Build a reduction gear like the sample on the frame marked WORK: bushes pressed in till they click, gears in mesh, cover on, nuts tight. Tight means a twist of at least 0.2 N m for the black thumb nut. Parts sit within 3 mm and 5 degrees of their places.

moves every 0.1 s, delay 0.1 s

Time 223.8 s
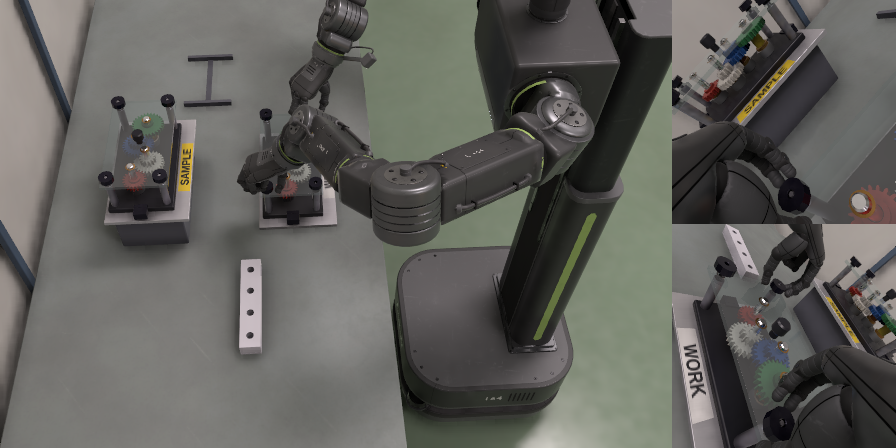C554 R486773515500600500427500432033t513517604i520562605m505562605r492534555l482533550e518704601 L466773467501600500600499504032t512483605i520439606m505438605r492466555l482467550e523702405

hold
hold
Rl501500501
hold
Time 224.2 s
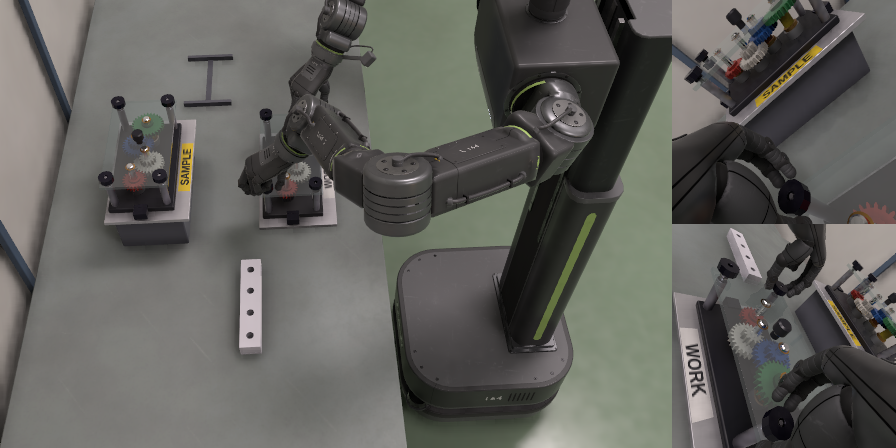C554 R486773515500600500427500431033t513517604i520562605m505562605r492534555l482533549e518704601 L466773467500600500599500516032t512483605i520439606m505438605r492466555l482467550e522702406

Rt500504500i500496500m500496500 Lt500495500i500506500m500505500
R500500501500499500500 L502499501
R500500502t500504500i500496500 Lt500495500i500506500m500505500
Rt500504500i500496500m500496500 Lt500495500i500506500m500505500
Ri500496500 Lt500500499i500502500m500505500
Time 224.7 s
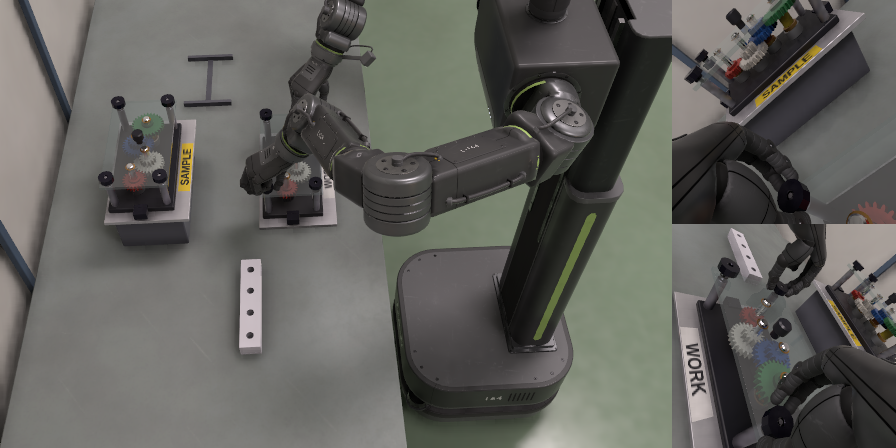C554 R486773515500600500428500431025t513520604i520558605m505558605r492534555l483533550e519704601 L467773467500600500599500516023t512479605i520444606m505443605r492466555l482467550e522702406

R501499500t500503500i500496500m500496500 Lm500505500
Rt500499500m500501500 Lt501490498i499508498m500504499
Rt501517495i498492498m500493498r500500499l500500499 Lt503472490i498516494m499511494r500500498l501500498
R501499500500504500500t504534484i497484494m499485493r500500497l500500498 L502499500500503500500t505463484i497521492m499515492
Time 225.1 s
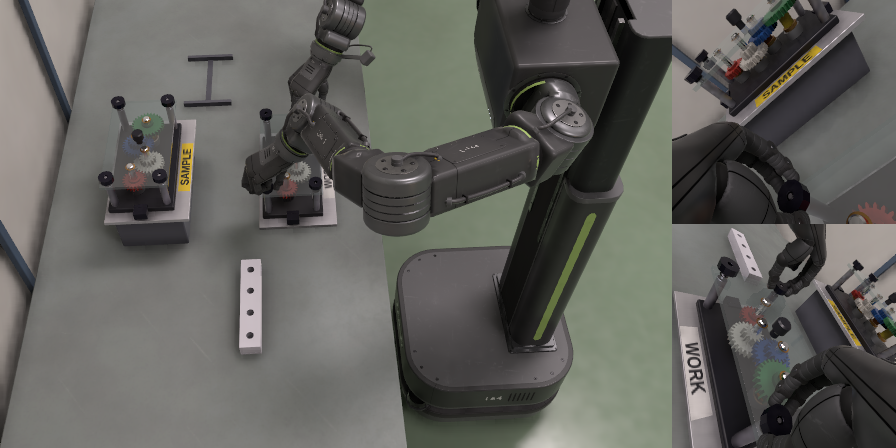C554 R486773515500600500428500431022t513521604i520555605m505556605r492534555l483533550e519704601 L466773467500600500599500516019t512478604i520446606m506446606r492466555l482467550e522702406

R501499500500509500500t505540479i497481492m499481491 L501499500500507500500m499515492r500500497
R501499499500516500500i497481491l500500498 L501499499500512500500m499515492l501500498
R501499499500521500500t506540476i497478490m501481490r500500498l500500498 L501499499500516500500r500500498
R501499498500524500500t507541474r500500498 L501499499500517500500t504462480i495522490m500517491r500500498l500500498
